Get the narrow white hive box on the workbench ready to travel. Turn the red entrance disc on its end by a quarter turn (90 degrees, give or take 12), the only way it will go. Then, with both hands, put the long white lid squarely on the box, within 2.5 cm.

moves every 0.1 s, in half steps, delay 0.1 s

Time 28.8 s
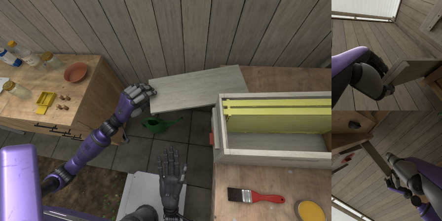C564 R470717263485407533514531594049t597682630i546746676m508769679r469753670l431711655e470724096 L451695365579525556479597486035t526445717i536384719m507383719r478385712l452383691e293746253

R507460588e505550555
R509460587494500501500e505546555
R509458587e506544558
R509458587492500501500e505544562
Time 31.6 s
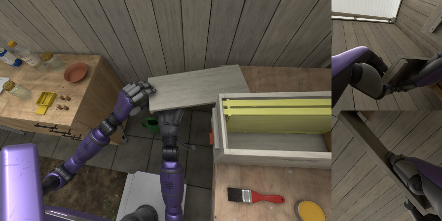C564 R479667350491410542512541590052t597684627i546754664m507770677r469753670l431711655e475756173 L451690365579525556479597486034t528441717i537381719m507381719r478384713l452383691e293745255

Rt500496506i502498501m500498501
Rt500496507i501497503m500497503 L501504498498500499500
Ri501497505
R497486498t500496507i501496505m501497504 L501504498
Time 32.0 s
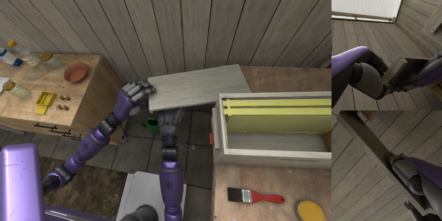C564 R479666350491410542512541590052t597683628i547753664m507770676r469753670l431711655e474756173 L451689365579525556480597486034t528442717i537381719m507382720r478385713l452383691e293746255

R497482498i501496506m501497505 L501500496
R497474498t500496507m501496505e534494531 L501492496e504484508
R497464498i500496506m501497504e533482533 L501482498e504472508
R498454496i500495506e526474533 L502472497e505464511
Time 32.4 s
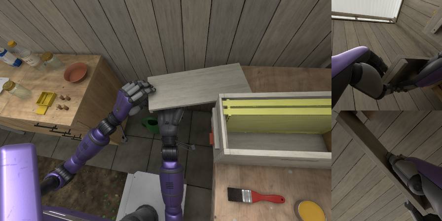C564 R479662350491410542512541591052t597682631i548752668m508768679r469753670l431711655e475754174 L451685365579524556480597487034t528442717i537381719m507382720r478384713l452383691e293743255

R497452498t499497505i500495506e524470532 L502472497e503458510
R496448499t500497505i500495507m500498502e524464532 L502466497e503454510
R497440498510498492500t500497505i499495507e525462534 L502458497e502450514
R497434498i500496506m500499501e525464537 L502452497e503450517
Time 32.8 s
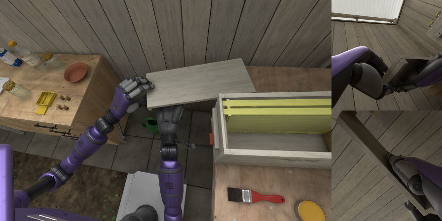C564 R479654350491410542512541590051t597681632i547751670m508767680r469753670l431711655e475746174 L451677365579524556480597487034t528442717i537381719m507382720r478385713l452383691e293734255

R496440499e524464536 L501460498t499485495m500506498e502452514
R496448499t501497504i500497504e520464534 L502466497e502452511
R494450498t501497503i500498502m499500500e521462532 L502470497e502452511
R496448499t501497503e520462534 L502466497e502452511
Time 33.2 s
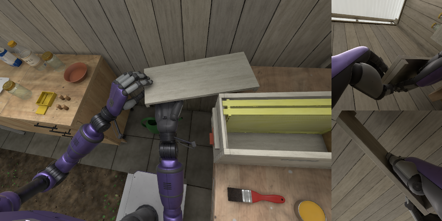C564 R479644350491410542511541590052t597682630i547752669m508767680r469753670l431711655e476737174 L451667365579524556480597487034t528442717i537382719m507382719r478385713l452383691e294725255

R497446498i500498502m500500499e520462534 L502466497e501452513
R497450498t499498504i500496504e523462533 L501468496e501452513
R497448498i500495505e523462533 L502466497e501452513
R496448499t499498505i500494506m500499502e522462535 L502466497e502452514
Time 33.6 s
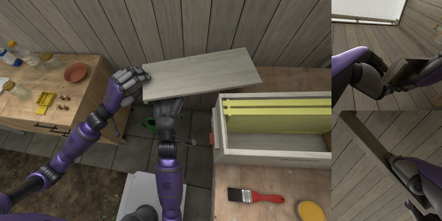C564 R479635350491410542511541590052t597682630i547753667m507768678r469753670l431711655e475728174 L451658365579524556480597486034t528442717i537382719m507382719r478385713l452383691e294715254

R496444499t498498505i500494507m500498502e524462536 L502464497e501450516
R495448497t500497505i500494507m500499501e525462534 L501468496e500450514
R495448497i500494507e524462532 L502468497e500452514
R497446498m501499502e525462534 L502466497e501452516
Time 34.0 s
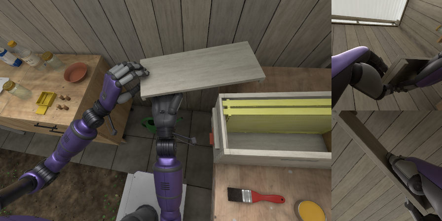C564 R479625350491410542512541590052t597682630i547752668m507768679r469753670l431711655e475718173 L451648365579524556480597486034t528442717i537382719m507382719r478385713l452383691e294706254

R496446499i500494507e526462536 L501466498e501450516
R495446497t501497504m501500501e526462536 L501466498e500450517
R495448497e525462534 L502468497e501452516
R497450498t501498504i500494507e525462534 L502470497e501452516
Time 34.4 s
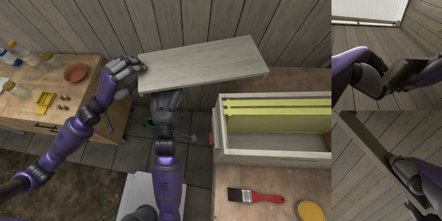C564 R479616350491410542512541590052t597682630i547752669m508768679r469753670l431711655e475709173 L451639365579524556480597486034t528442717i537382719m507382719r478385713l452383691e294697254

R497448498t499498504m500501499e525462537 L501468496e501452516
R496446499t500498504i500493507e525464537 L500466497e503452517
R494448498m499500499e525464537 L500468497e503452517
R495450497t501497504e524464536 L502468497e502452518
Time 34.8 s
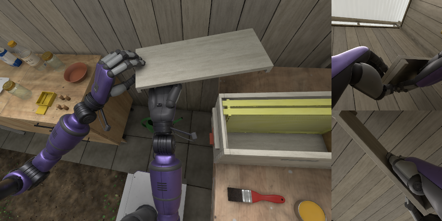C564 R479607350491410542512541590051t597682631i547751669m508768679r469753670l431711655e475701173 L451630365579524556480597486034t528443717i537382719m507382719r478385713l452383691e293688253

R497450498t503497504i501494507e526464536 L502470497e502452518
R497450498t502497503e528464537 L502470497e503452517
R497448498i501493508e525464537 L501468496e503452517
R497450498t501497504e525464537 L501468496e502452518
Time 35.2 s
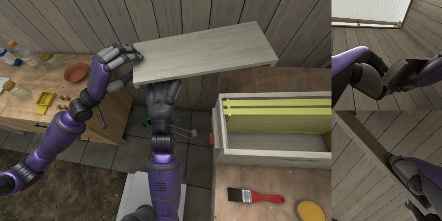C564 R479599350491410542511541590052t597682630i547751669m507768678r469753670l431711655e475692173 L451622365579524556480597487034t527443717i537382719m507382719r478385713l452383691e293679253

R495448497i500493508e525464537 L500468497e502452518
R497448498e524464539 L500468497e502452518
R497448498e524464539 L501468496e502452518
R497454498e525464537 L501472496e503452517
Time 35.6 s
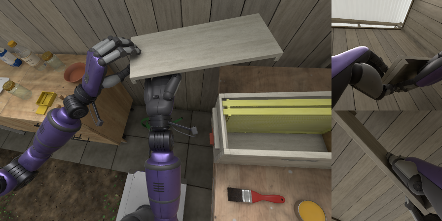C564 R479592350491410542511541590052t597682630i547751669m507768678r469753670l431711655e475683173 L451615365579524556480597487034t527443717i537382719m507382719r478385713l452383691e293670253

R497460498e522462535 L502480497e502454514
R497470498e524474536 L502488497e504464515
R495478497e524488539 L500496497e503478517
Rt501498503 Le503490520
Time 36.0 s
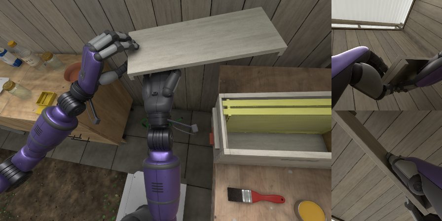C564 R479588350491410543511542590052t597682630i547751670m507768678r469753670l431711655e475677172 L451610365579524556480597487034t527443717i537382719m507382719r478385713l452383691e293664252

R497484498
hold
hold
Rt502497503
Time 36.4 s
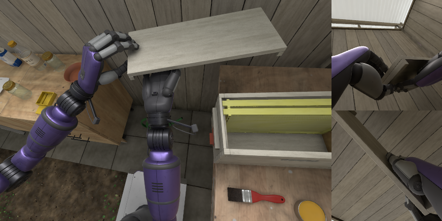C564 R479588350491410543511542590051t597682630i547751669m507768678r469753670l431711655e475677172 L451610365579524556480597487034t527443717i537382719m507382719r478385713l452383691e293665252

R496486495 L502506494t499485496
R496490485511500491500 L503508485
R496494470511502491500t501498503 L505514472
R498500450511502491500t500498503 L508520454499504502500
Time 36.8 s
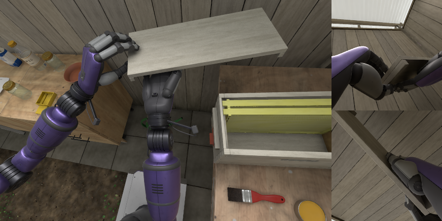C564 R479589346491410543513541590051t597682630i547751669m507768678r469753670l431711655e474677169 L451612361580524556480597487035t527443717i537382719m507382719r478385713l452383691e293666250

R500504434512504489500 L509526438498506499500
R500508420512504489500t500498504i499493507e510500458 L511532425500506497500
R503512409514504490500t502497504i500493507e510496448 L514534414501506498500
R504514405515506489500t499498504e506492446 L516534411500506500500
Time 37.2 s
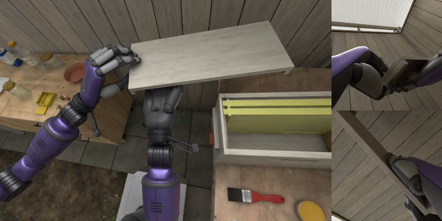C564 R480593331491410543516542589051t596682630i546750670m507768678r469753670l431711655e472675150 L453616347582521553482598489034t527443717i537382719m507382719r478385713l452383691e293670238

R504514405516506487500t501497504e504490449 L517536414498508499500
R507516407515506489500t500498504e507490451 L519538413498508499500
R510516409515504489500t499498504i501495506e512490455 L524536414498508499500
R518514408518504488500t500497504e514490459 L531532414498508499500
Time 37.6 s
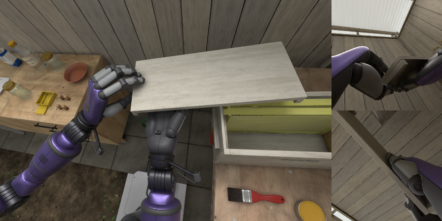C564 R483599308490410543523540589050t595683630i546750670m507768678r469753670l431711655e468668128 L458623326585518549485598490034t527443717i537382719m507382719r478385713l452383691e293674225

R524514410518504488500t501497504e518490464 L537534416500508500500
R527514414515506489500t499498504i501495506e519490467 L541534417500508500500
R527512416515506489500t496499504e514490473 L541532421500508500500
R525508427517504490500i501495505e512496486 L537526430500508500500
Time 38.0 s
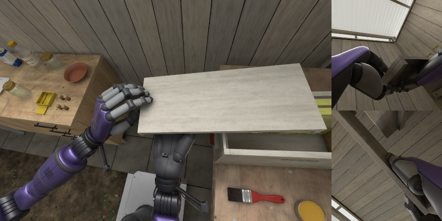C564 R489604292489410543527539588050t594683630i546751670m507768678r469753670l431711655e468659109 L465628311587515547486599492034t527443717i537382719m507382719r478385713l452383691e297676213

R518506444t495499505e512504504 L529522445
R511502464516502492500t494499505 L520520461
R503496478t495499505 L513512475498504503500
Rt497498504i502496505
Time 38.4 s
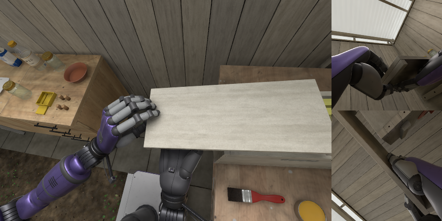C564 R493606282489410541530537588050t592683630i546751670m507768678r469753670l431711655e466654102 L470631303588515545487599493035t527443717i537382719m507382719r478385713l452383691e299677208

Rt498498504
R496490499i502495505
Rt496499504 L502508494499502502500
Ri503495506
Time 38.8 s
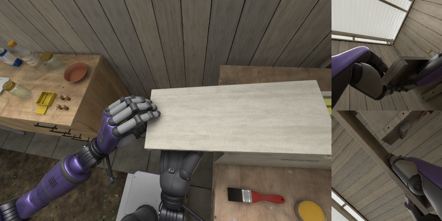C564 R493606282490409541530536588050t591684630i546751669m507768678r469753670l431711655e466654103 L470631302589514544487599493035t527443717i537382719m507382719r478385713l452383691e299677209

hold
R497492498t497499504 L505508496
R502496497 L509514494
R510504497510498490500t499498504i502494506 L516520492
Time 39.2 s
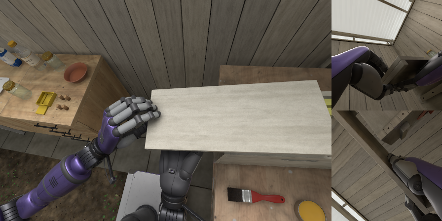C564 R494607282490409541529536588049t590684631i547752669m507768678r469753670l431711655e466654103 L471632302589514544487599493035t527443717i537382719m507382719r478385713l452383691e300677209

R517514497t501497503 L523530492498500503500
R521520498t502497503i502494506 L526536491
R517520497509498491500t500498503e531536543 L520536492
R508516499t497499504e527534541 L513532495
